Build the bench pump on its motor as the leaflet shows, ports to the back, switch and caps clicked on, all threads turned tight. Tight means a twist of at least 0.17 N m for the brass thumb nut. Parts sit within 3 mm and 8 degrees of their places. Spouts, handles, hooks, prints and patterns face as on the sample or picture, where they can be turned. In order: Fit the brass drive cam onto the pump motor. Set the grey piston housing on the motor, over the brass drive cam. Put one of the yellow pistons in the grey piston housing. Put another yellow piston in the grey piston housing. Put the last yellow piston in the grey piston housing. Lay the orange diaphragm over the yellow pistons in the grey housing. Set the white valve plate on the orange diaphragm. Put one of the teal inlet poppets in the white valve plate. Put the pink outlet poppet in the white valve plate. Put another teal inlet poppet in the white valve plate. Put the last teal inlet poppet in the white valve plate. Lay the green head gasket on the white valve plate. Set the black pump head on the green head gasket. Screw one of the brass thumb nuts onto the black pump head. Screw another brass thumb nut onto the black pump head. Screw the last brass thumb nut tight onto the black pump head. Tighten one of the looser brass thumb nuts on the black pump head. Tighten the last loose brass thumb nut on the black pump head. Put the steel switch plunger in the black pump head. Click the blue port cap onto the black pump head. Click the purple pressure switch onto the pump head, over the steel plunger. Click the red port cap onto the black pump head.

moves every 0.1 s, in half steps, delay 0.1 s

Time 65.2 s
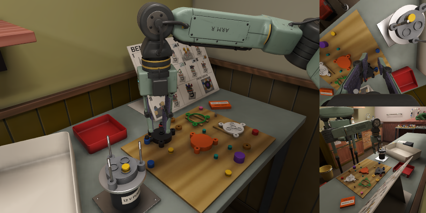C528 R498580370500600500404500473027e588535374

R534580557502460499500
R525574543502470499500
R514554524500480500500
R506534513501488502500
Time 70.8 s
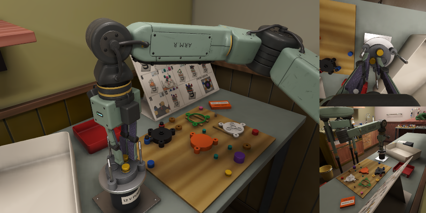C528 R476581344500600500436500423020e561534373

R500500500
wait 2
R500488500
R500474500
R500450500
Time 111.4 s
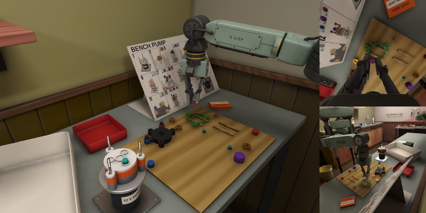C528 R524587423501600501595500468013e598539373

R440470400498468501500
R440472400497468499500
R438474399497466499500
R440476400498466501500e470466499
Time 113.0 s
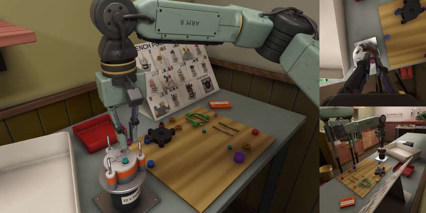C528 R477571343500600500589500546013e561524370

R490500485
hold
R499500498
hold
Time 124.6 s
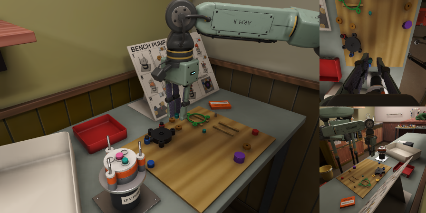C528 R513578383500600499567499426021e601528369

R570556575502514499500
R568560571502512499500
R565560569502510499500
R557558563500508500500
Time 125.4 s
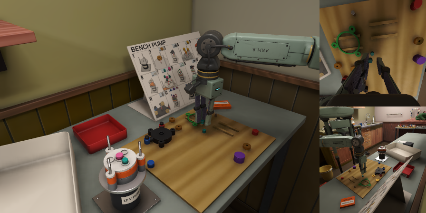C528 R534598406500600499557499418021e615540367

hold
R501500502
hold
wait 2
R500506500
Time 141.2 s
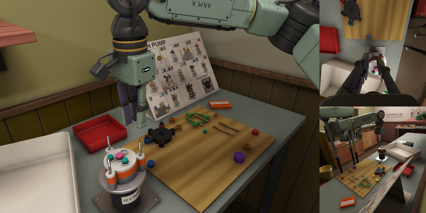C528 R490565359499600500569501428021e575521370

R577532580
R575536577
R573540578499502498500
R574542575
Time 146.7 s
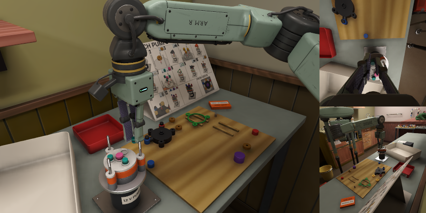C528 R480571348500600500565500424011e566524370

R488500488
R495500494
hold
hold
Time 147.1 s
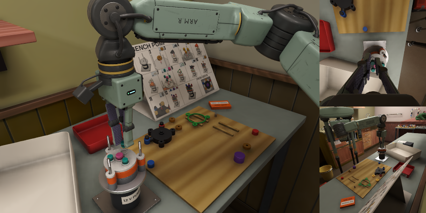C528 R478571346500600500565500424011e564523370

hold
R500506500
R498512501
R497518499
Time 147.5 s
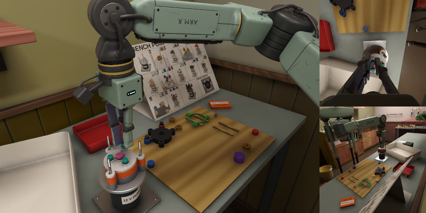C528 R478572346500600500565500424011e564524370

R497518499
R499516498
R500512500
R500510500
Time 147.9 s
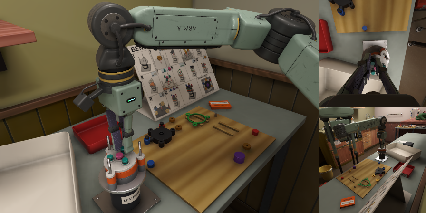C528 R478575346500600500565500424011e564525371

hold
hold
R500504500500500500505
hold
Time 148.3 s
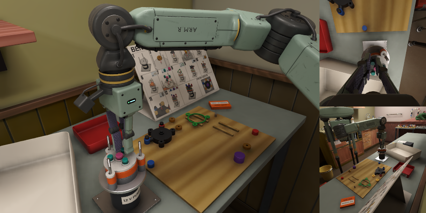C528 R478575345500600500565500424012e564525371

hold
hold
hold
hold
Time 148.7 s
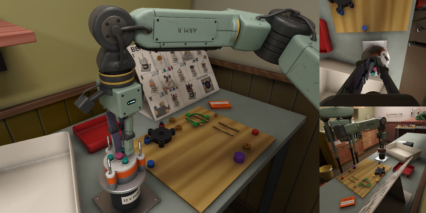C528 R478576345500600500565500424016e564525371

R498490501
R498476501
R500452500
R501436502500500500513
R510440515
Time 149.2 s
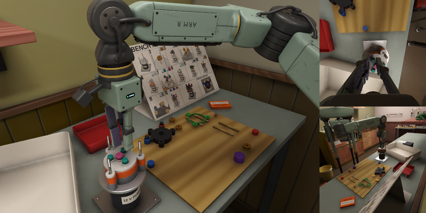C528 R477569346500600500565500424016e563522369

R518454533
R532478562
R541500580
R550518594500498500500
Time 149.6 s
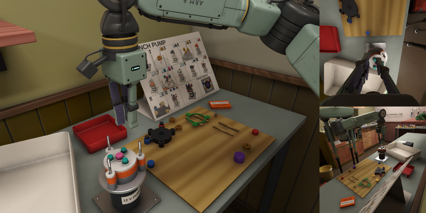C528 R482561354500600500565500424024e570521370

R552528597
R552534597
R551538595
R550540594
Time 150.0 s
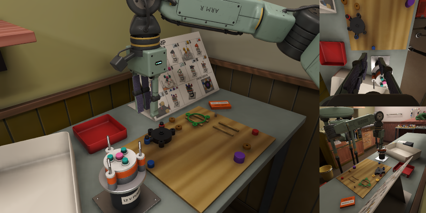C528 R492567374500600500566500425029e582527372

R549542592502498499500
R547544593
R550544594
R549546592500498500500
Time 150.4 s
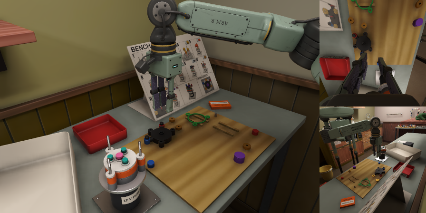C528 R502576393500600500566500425029e590533373

R548546590
R547550593
R546550591
R547550588
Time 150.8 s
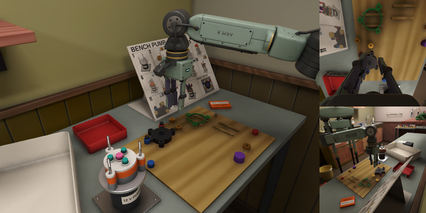C528 R512586412500600499567499426029e593539374

R547550588
R543548579502498499500
R534542566
R522530545
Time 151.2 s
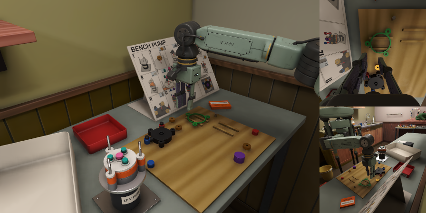C528 R522596429500600499568499426029e592544374

R511518528
R506508513
R503504505
hold
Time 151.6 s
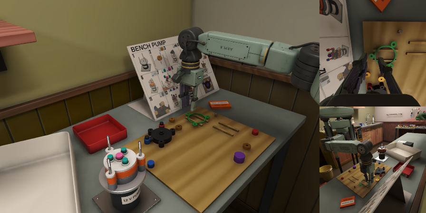C528 R524599434500600500568499426029e591545375

hold
hold
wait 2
R500498500
hold
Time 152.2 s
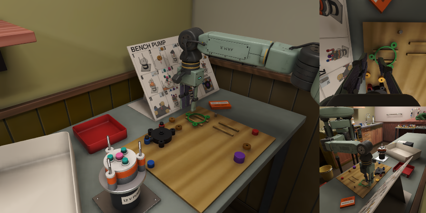C528 R524599434500600500568500426029e592545375

hold
hold
R498506501
R498514501
R499526498
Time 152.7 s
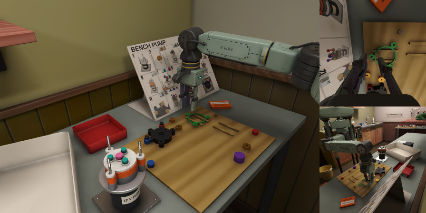C528 R524600434500600500568500426029e591546375

R500534500
R500530500
R500520500500500500489
R500508500
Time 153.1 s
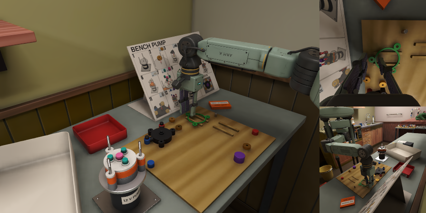C528 R524606434500600500568500426029e592548375

R500504500
R500502500
hold
hold
R500490500
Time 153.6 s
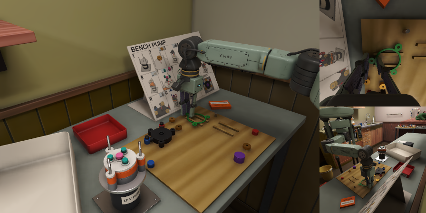C528 R524606434500600500568500426020e592549375

R500476500
R499448498
R497424495
R489406483
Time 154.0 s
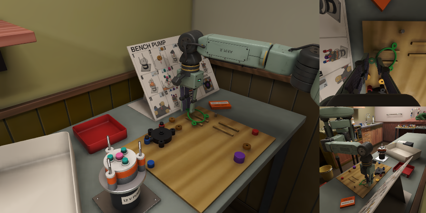C528 R524597434500600500568500426020e591544375

R478402468
R467406450e493460495
R458416436
R453432425
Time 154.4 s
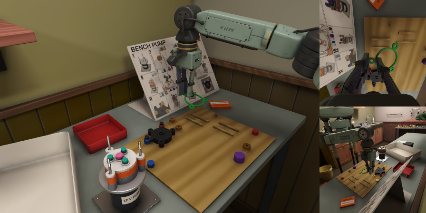C528 R518578425500600500568500426020e590535373

R446440417e488452490
R442450413e485446487
R441456411e483456488
R441464411e474468493
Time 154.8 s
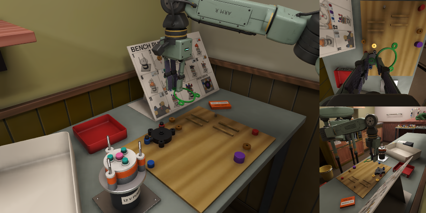C528 R507567407500600501568500426020e587525371

R439468407
R438472405
R438478405
R436482404
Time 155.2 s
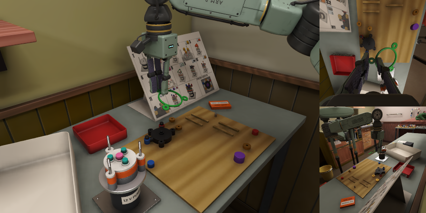C528 R494561388501600500568500426020e580520370

R435484403
R437486402e445496498
R438490405e443500497
R438496405
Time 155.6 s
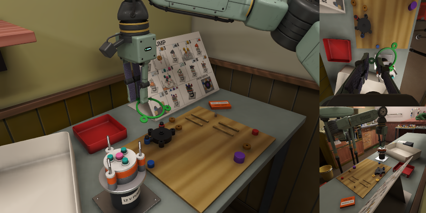C528 R482558368500600500568500426020e569518369

R438498405
R445502415
R455508431
R471510454
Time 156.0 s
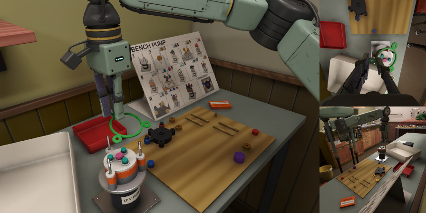C528 R470559351501600500568500426020e557516366

R483510475
R494508492
R496506497
hold
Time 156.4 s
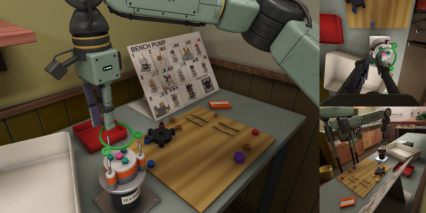C528 R468560347500600500568500426020e555517366

hold
hold
R502508499
R502516499
R500520500
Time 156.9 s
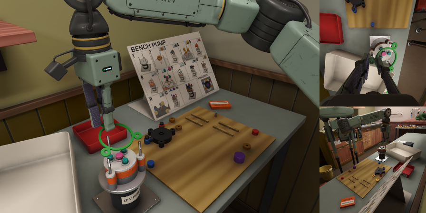C528 R468562347500600500568500426020e555518366

R500520500
R500520500
R501520502
R501520502
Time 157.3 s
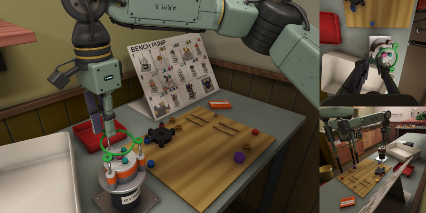C528 R468566347500600500568500426020e555519367

R500520500
R500518500
R500514500
R500510500
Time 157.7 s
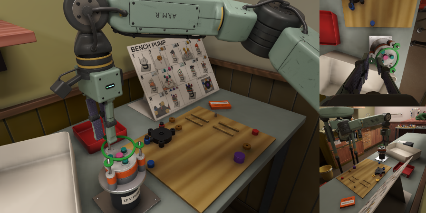C528 R468570347500600500568500426020e555521368

hold
R500502500
hold
hold
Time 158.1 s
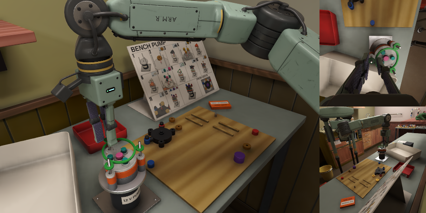C528 R468570347500600500568500426020e555521368

R500508500
R500514500
R500522500
R500524500
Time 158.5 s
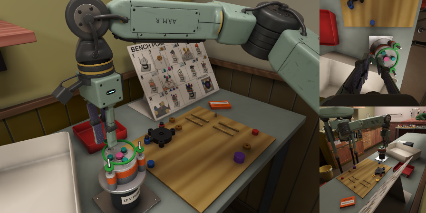C528 R468572347500600500568500426020e555522368

R500520500
R500514500
R500508500
hold
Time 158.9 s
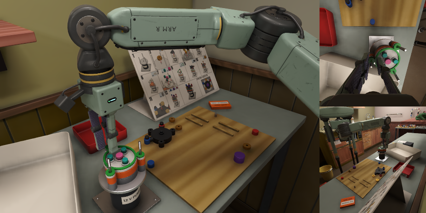C528 R468576347500600500568500426020e555524369

hold
R500500500500500500506
hold
hold
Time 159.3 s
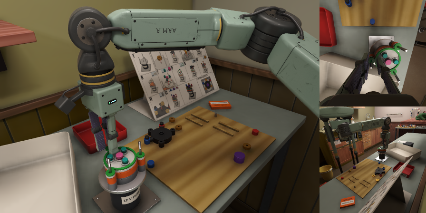C528 R468576347500600500568500426023e555524369

hold
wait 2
R500488500
R501474502
R504456509501498502500
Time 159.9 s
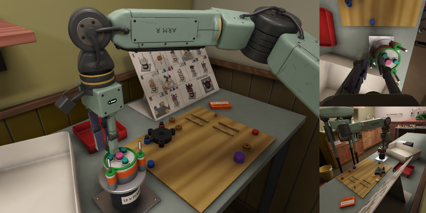C528 R468575347500600500568500426026e555523368

R511448522500496500540
R525462548500494500540
R538486573500492500540
R546516591500490500540
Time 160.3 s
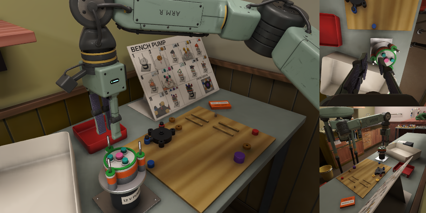C528 R471567354500600500570500429035e561521369

R550534598500486500540
R549546596500486500540
R548552594500486500540
R547558593502486499500
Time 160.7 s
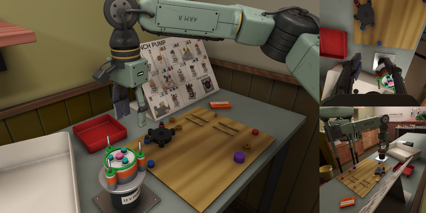C528 R481574374499600500576500435070e572528373

R545564587502484499500
R544570585502486499500
R541574580500488500500
R536574569500490500500
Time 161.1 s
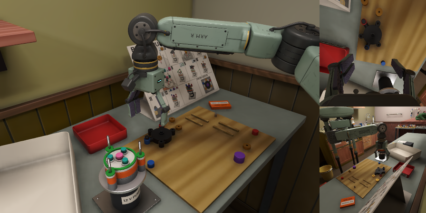C528 R490587391500600500582500443097e580536375

R527570551502492499500
R516554532502494499500
R507532514
R503516505
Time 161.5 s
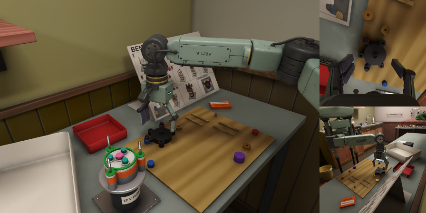C528 R495600401500600500585500448097e582542375

R501508502
hold
hold
hold
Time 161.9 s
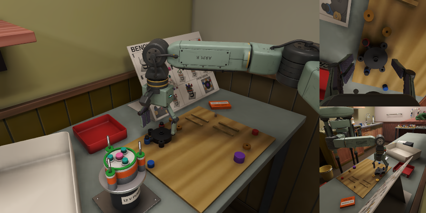C528 R495601401500600500585500448097e582543375

R500506500
R500514500
R500526500
R500532500
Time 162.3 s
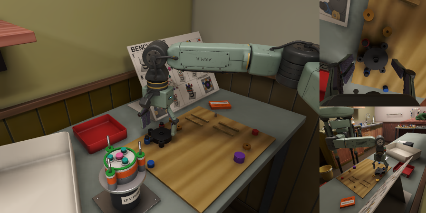C528 R496604401500600500585500448097e582544376

R500528500
R500518500500500500479
R500508500
R500504500
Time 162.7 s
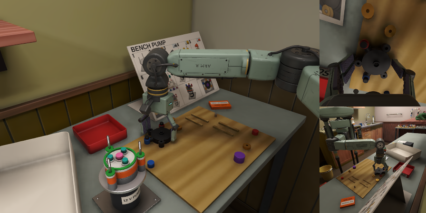C528 R495608401500600500585500448091e582546376

hold
hold
hold
hold
